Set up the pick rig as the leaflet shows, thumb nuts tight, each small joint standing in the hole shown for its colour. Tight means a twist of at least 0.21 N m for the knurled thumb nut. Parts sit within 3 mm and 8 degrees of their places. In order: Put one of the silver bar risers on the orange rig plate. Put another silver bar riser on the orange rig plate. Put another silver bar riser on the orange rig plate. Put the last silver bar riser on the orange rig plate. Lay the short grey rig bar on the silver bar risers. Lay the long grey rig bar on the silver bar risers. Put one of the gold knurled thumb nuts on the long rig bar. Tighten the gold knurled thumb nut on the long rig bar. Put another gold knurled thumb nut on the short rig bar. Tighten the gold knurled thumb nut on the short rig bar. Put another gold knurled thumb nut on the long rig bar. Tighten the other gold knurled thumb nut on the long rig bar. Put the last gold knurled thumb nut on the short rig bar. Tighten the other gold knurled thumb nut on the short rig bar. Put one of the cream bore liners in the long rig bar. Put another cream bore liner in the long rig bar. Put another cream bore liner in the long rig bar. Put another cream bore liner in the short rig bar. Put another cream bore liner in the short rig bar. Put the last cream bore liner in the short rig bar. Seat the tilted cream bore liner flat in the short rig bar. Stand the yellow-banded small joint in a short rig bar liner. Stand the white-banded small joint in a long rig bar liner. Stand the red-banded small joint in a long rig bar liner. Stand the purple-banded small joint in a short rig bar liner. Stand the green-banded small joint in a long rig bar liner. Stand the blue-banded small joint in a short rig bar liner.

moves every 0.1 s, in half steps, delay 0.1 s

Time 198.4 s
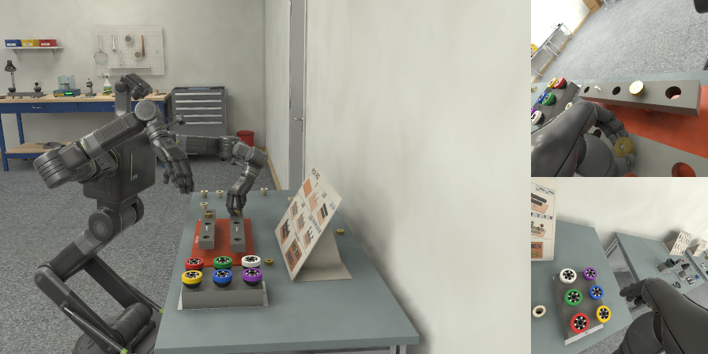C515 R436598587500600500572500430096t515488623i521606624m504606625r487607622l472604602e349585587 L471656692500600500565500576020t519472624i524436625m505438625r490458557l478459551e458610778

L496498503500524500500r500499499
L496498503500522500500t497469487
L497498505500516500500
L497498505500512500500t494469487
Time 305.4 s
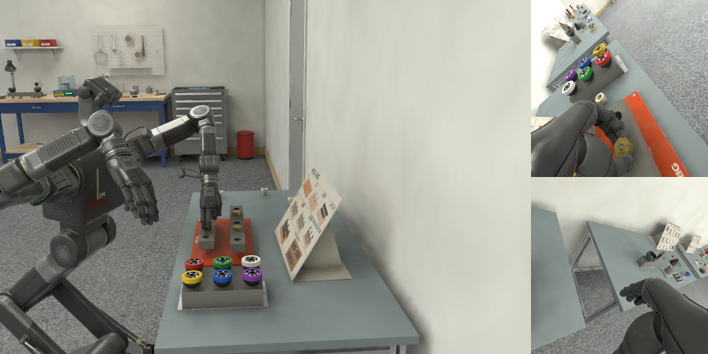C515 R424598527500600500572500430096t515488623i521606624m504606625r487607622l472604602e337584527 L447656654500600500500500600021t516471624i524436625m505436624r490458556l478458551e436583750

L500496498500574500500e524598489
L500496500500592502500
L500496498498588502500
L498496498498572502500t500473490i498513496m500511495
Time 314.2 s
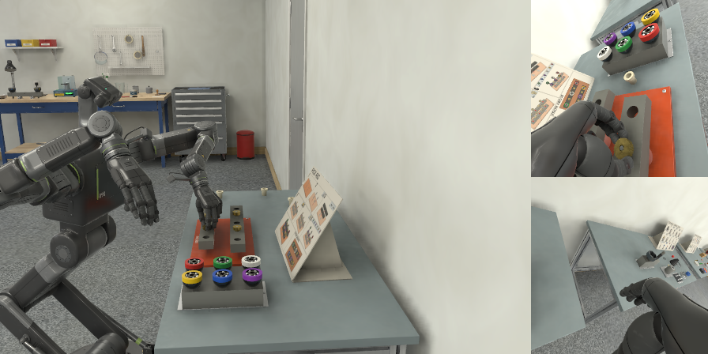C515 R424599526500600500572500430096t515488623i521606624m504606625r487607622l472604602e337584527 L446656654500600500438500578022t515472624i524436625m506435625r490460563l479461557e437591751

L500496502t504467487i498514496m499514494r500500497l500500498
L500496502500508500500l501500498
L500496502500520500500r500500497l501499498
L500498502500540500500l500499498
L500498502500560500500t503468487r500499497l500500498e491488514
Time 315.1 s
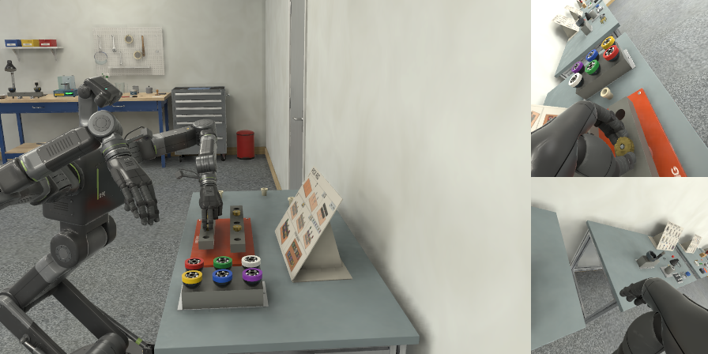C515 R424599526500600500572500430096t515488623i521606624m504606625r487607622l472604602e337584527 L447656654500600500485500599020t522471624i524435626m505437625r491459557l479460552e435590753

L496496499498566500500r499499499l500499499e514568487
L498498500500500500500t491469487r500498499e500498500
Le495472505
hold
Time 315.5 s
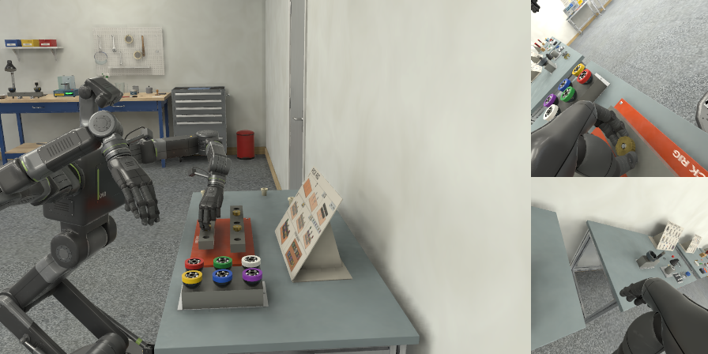C515 R424598526500600500572500430096t515488623i521606624m504606625r487607622l472604602e336584527 L447656654499600500510500599020t521471624i525435625m506437625r490457556l478458551e437596753

hold
Lt492469487i497516494
L500498500500500500500
hold
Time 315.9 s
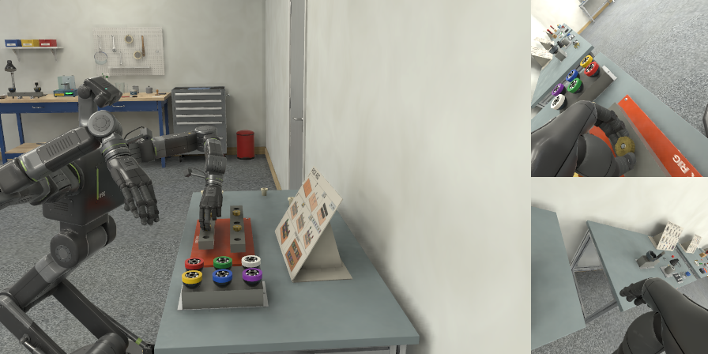C515 R424598526500600500572500430096t515488623i521606624m504606625r487607622l472604602e337584527 L447656654499600500509500600020t520471624i525435625m506437625r490457556l478458551e437596753

hold
Lt491469487
hold
Lt496483495i498509498m500506498
Lt500498500i500501500m500501500
Lt501500500i500499500m500499500
Lt500501500i500498500m500498500
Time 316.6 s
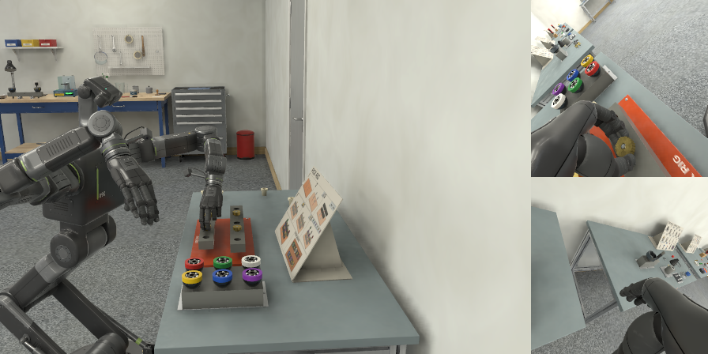C515 R424598526500600500572500430096t515488623i521606624m504606625r487607622l472604602e337584527 L447656654499600500508500600022t519473625i525435626m506437625r490457556l478458551e437596753

Lt500501500i500498500m500497500
Lt499501499i500497500m500497500
Lt498505499i500494500m500493500r500501502l500501501
Lt495505499i499496500r500502506l501502505
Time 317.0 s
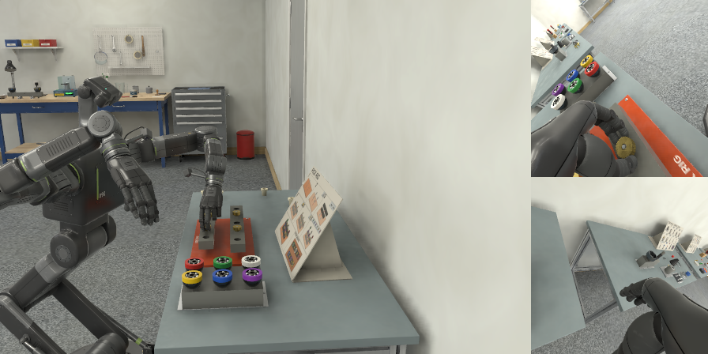C515 R424599526500600500572500430096t515488623i521606624m504606625r487607622l472604602e337584527 L447656654499600500509500600028t520476625i525432626m506434625r490457556l478458551e437596753

Li499497500r500501504l500502504
Lt497501500m500498500r500503504l501502504
Li499500500r500502504l501502503
Lt499499501
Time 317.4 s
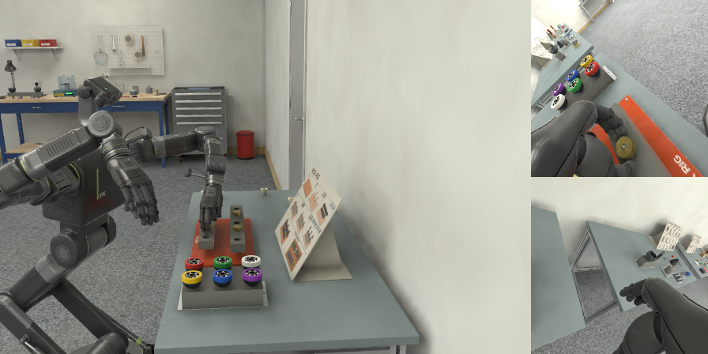C515 R424599526500600500572500430096t515488623i521606624m504606625r487607622l472604602e337584527 L448656654499600500509500600037t516480624i524428626m506428625r490460561l478461556e437596753

Ll500500502
Lt500499500r500500502
hold
L496494503r500499501l500500501
L496484503500502498500r500499501
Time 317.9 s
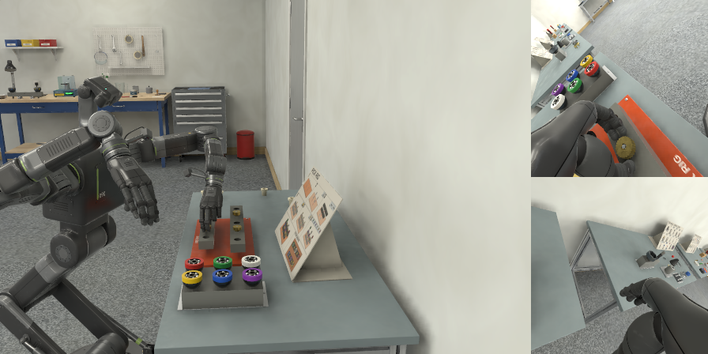C515 R424599526500600500572500430096t515488623i521606624m504606625r487607622l472604602e337584527 L447656654499600500509500600036t515479624i524428626m506428625r490461565l479461558e437596753

L500468502500498498500l500500501
L506452501500492498500
L522452500500482500500
L549468498500472500500
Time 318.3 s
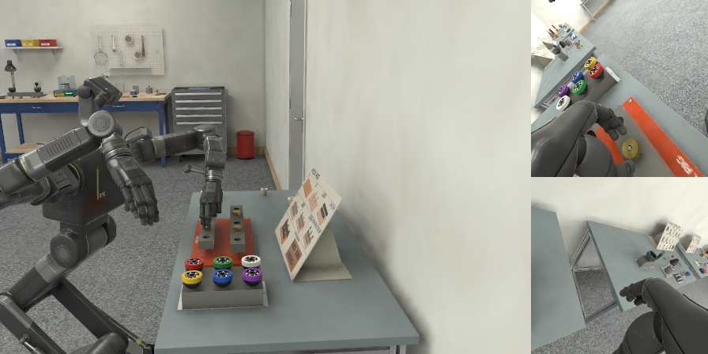C515 R424599526500600500572500430096t515488623i521606624m504606625r487607622l472604602e337584527 L448649654501600500505500600036t515479624i524428626m506428625r490460566l478461559e436593753

L571490498500464500500e504486489
L581504498500462500500e506488487
L579510497500464500500e509494482
L567510497500468498500e509498482
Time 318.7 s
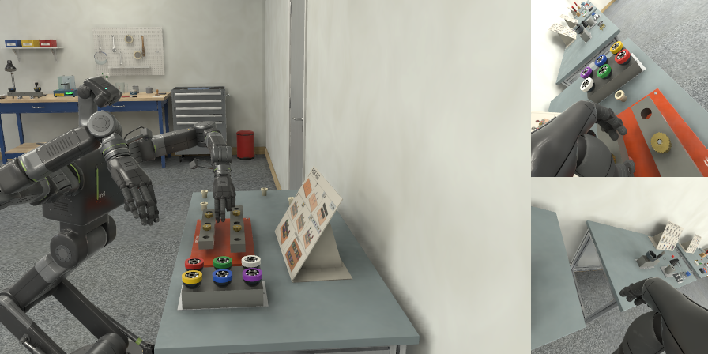C515 R424598526500600500572500430096t515488623i521606624m504606625r487607622l472604602e337584527 L463647653500600500481500598036t515479624i524428626m506428625r490460566l478461559e437591750

L551508498500474498500e507496484
L533504500500484498500
L516502501500492498500
L506498501
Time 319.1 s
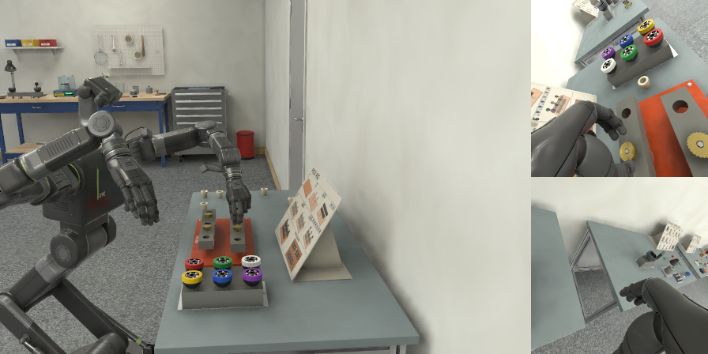C515 R424599526500600500572500430096t515488623i521606624m504606625r487607622l472604602e337584527 L473649652500600500465500594036t515479624i524428626m506428625r490460566l478461559e438590747

hold
hold
hold
L498506502
L498514502
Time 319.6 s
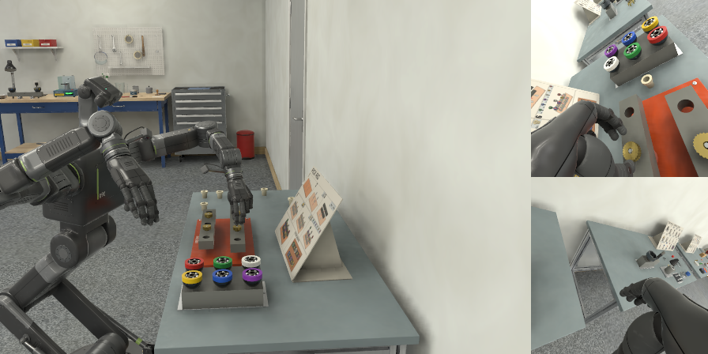C515 R424599526500600500572500430096t515488623i521606624m504606625r487607622l472604602e337584527 L473650652501600500465500594036t515479624i524428626m506428625r490460566l478461559e439591747

L498522502
L498524500
L500522500
L500516502
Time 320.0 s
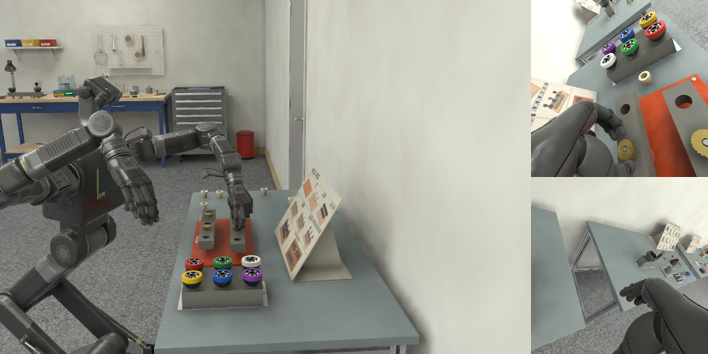C515 R424599526500600500572500430096t515488623i521606624m504606625r487607622l472604602e337584527 L473654652501600500465500594036t515479624i524428626m506428625r490460566l478461559e439592747

L498508502
L498502502
hold
Lt500498500i500503500m500502500
Lt500492500i500509500m500508500
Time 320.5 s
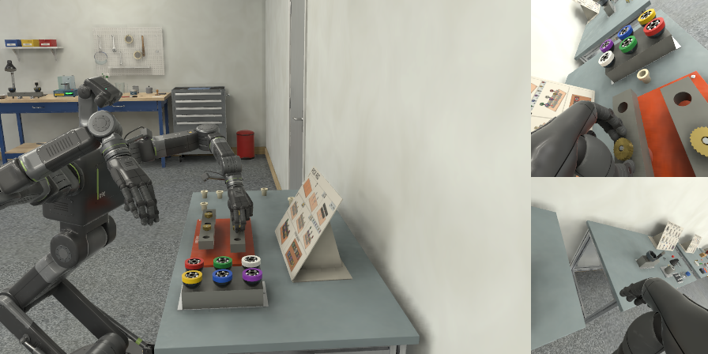C515 R424599526500600500572500430096t515488623i521606624m504606625r487607622l472604602e337584527 L473656652501600500465500594036t515478624i524428626m506428625r490460566l478461559e439594747

Lt500489500i500512500m500511500
Lt500489500i500506500m500510500
Lt500499500m501500500
Lt501487496i499507497m500504497r500500499l501499499
